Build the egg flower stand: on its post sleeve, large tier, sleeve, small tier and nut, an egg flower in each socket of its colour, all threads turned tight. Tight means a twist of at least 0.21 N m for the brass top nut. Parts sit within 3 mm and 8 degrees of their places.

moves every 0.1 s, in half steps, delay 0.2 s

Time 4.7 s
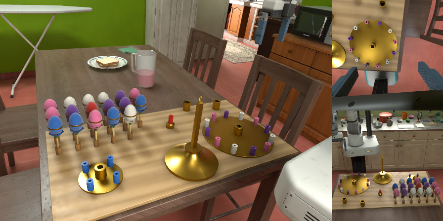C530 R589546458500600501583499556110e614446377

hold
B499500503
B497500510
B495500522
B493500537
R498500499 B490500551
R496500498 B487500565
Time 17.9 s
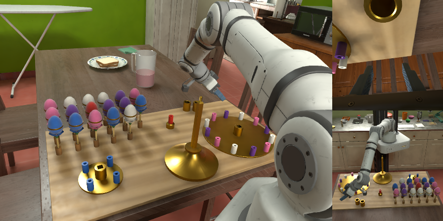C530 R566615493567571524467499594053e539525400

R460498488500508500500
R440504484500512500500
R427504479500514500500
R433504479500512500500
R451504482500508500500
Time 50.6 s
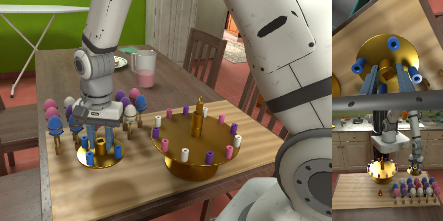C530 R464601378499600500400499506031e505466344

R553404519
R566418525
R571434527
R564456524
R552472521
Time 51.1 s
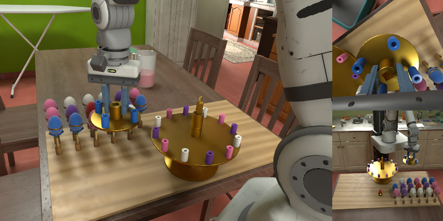C530 R476577383499600500400499506031e523453335

R554480522
R567480526500502500500
R586476529
R597474531
R599476532
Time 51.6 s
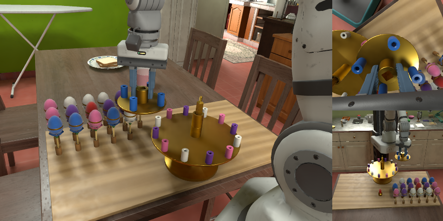C530 R491569389499600500400499506031e533449331

R592480529
R571484523
R556488516
R558492517
R568494519
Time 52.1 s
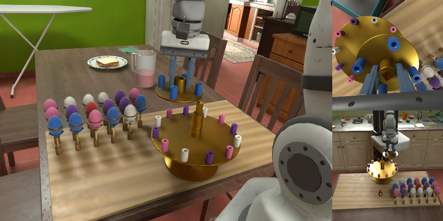C530 R514564396499600500400499507031e543447329

R560502516
R541508510
R517508505
hold
hold
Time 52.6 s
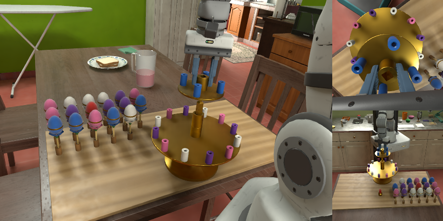C530 R528564400499600500400499507031e547446330

hold
hold
R499512497
R499524497
R498532499
R499530502
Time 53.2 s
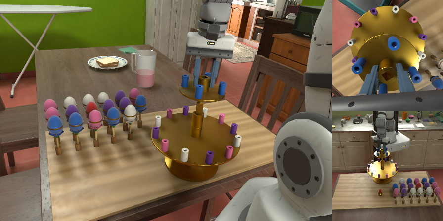C530 R529565400500600500400499507031e547447330

R500530500
R501530498
R501538498
R500542500
R500536500
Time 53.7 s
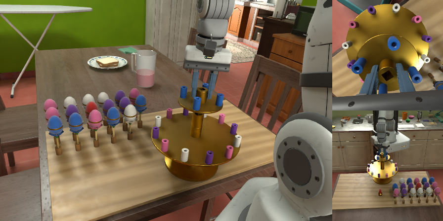C530 R529574400499600500400499507031e545449336

R500526500501500498522
R501514498
hold
hold
hold
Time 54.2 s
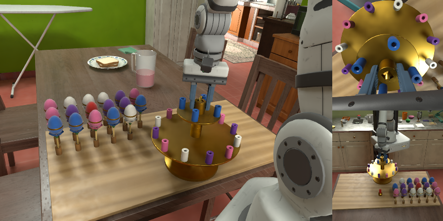C530 R529582400500600500400500507037e543451342

hold
hold
hold
R500478500
R499458502
R499448513
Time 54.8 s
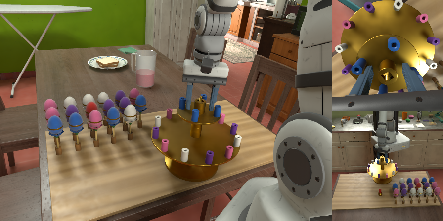C530 R529582400500600500400500507053e543451342

R496454524
R492472540
R488490551
R479502571
R472504590
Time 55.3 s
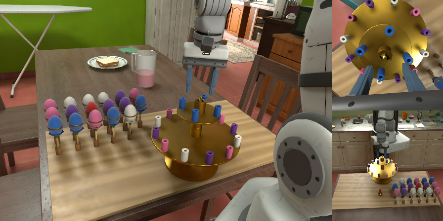C530 R528572406500600500400500507053e545449338

R471506587
R474506574
R478506558
R478510554
R473526565502498501500
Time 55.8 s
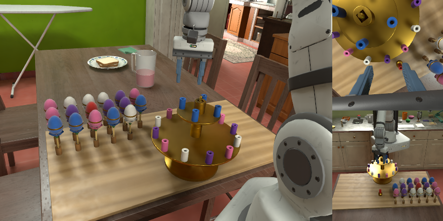C530 R521573425500600500400500507053e540457353

R471546577
R472570573
R478586560
R483598543
R487604531
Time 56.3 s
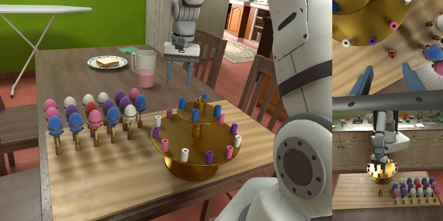C530 R515584442500600500400500506053e536468368

R492606520
R497602512
R500582506
R501558503
R500528500
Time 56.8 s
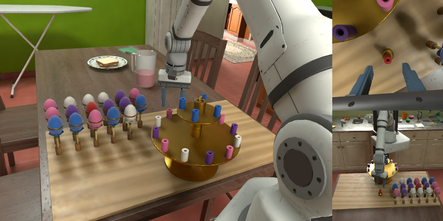C530 R512610448500600500400500506053e531486382

hold
hold
R501514498
R501530498
R499552497
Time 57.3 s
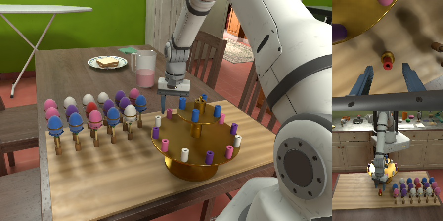C530 R512615449500600501400500506053e530490385

R498560499
R500556500
R500540500
R500520500
hold
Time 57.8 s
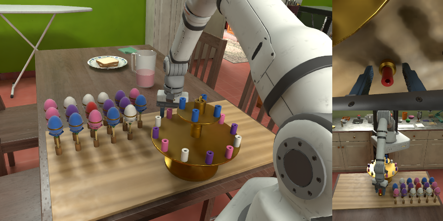C530 R512628448500600501400500506053e529498389

hold
R500498500500500500474
hold
hold
hold
hold
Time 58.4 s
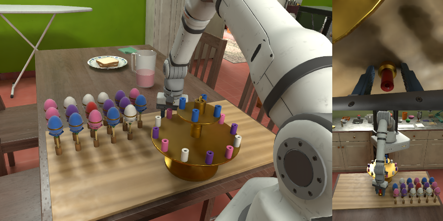C530 R512630448500600501400500506043e529500390

hold
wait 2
R503480499
R503456499
R500424500
R500402500500498500500
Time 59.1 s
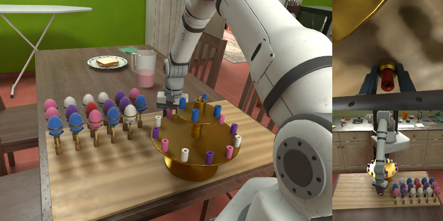C530 R512628448500600501400500506032e529499390

R501390498
R502388494500496500500
R505390489
R507392483498496499500
R514398471498496499500
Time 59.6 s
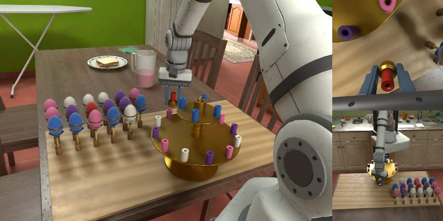C530 R512603448500600501400500504032e531484381

R518410462
R519436458500498500500
R517460459500498500500
R520474452
R523472438500496500500
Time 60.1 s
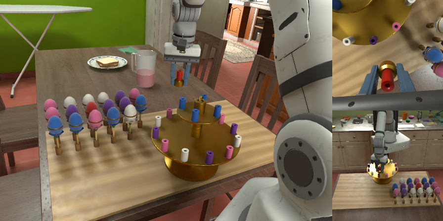C530 R516581439500600501400500501032e536468367

R528466421
R531462409500496500500
R531462403498496499500
R532462401
R528464406498498499500
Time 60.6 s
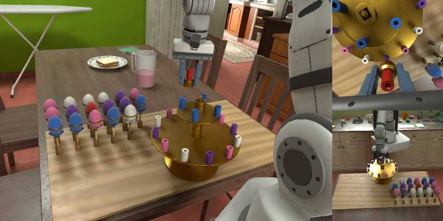C530 R523573421500600502400500498032e540457353

R524468415
R519486439
R510502465
R503508486
hold
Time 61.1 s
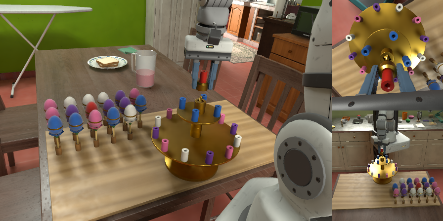C530 R529567401500600501400500497032e546447332

hold
hold
hold
hold
hold
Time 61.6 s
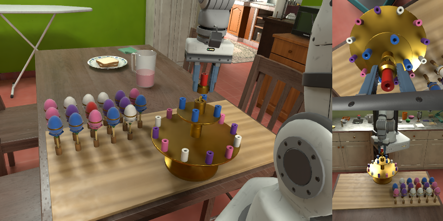C530 R529568400500600501400500497032e546447332

R501500503
hold
R500500500
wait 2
R500512500502498501500
R498526499501496503500
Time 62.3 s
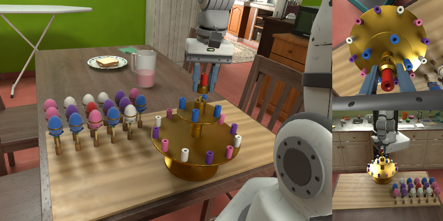C530 R529568400500600501400500497032e546447332

R498532499
R500526500
hold
hold
R500502500500544500500
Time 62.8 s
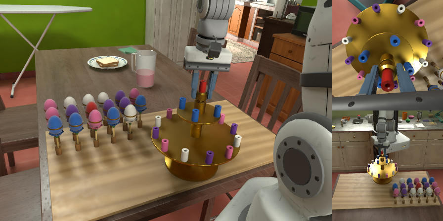C530 R529573400499600501400499495032e545448336

R500504500500588500500
R500504500500610500500
R500504500500612500500
R500504500500614500500
R500504500500614500500
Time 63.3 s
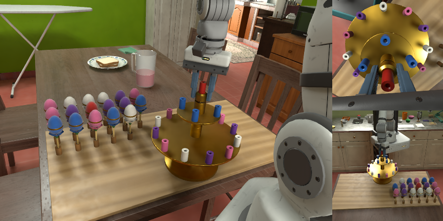C530 R529574400500600501409499542032e545448336

R500504500499614502500
R501504498499612502500
R501504498499612502500
R501504498498614499500
R501504498497614501500
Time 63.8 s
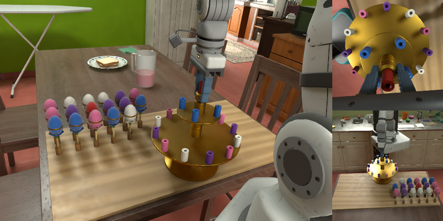C530 R529574400500600501484498599032e545448336

R501504498499614502500
R501504498499614502500
R501504498498614499500
R501504498498612499500
R501504498499612502500
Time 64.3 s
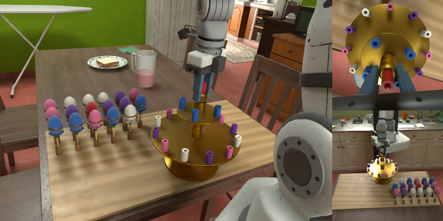C530 R529574400500600502573499568032e545448336

R501504498499614502500
R501504498499614502500
R501504498497614501500
R501504498499614502500
R501504498499614502500
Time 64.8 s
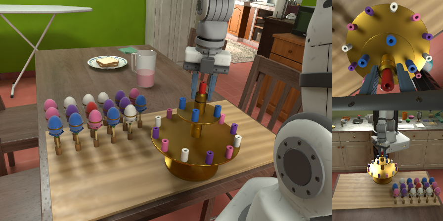C530 R529574400500600502597500478032e545448336

R501504498499612502500
R501504498499612502500
R501504498499614502500
R501504498500614500500
R500504500500614500500
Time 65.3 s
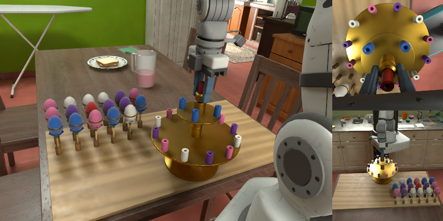C530 R529574400500600501536501407032e545449336

R500504500500614500500
R500504500499614502500
R500504500499612502500
R500504500500606500510
R500504500500570500508
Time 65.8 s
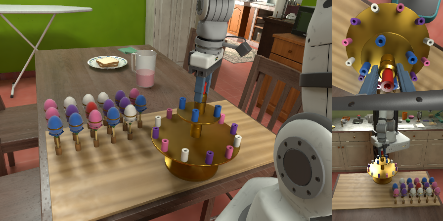C530 R529574400500600501442501418032e545449336

hold
R500504500500506500500
hold
hold
hold
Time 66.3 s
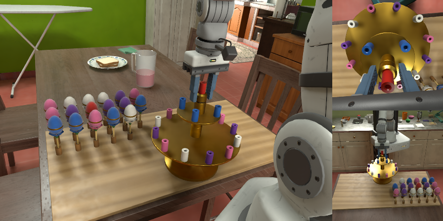C530 R529575400500600501410500456040e545449336

hold
R500498500500456500500
R500498500500414500500
R500500500500390500500
R500500500500390500500
R500500500500388500500
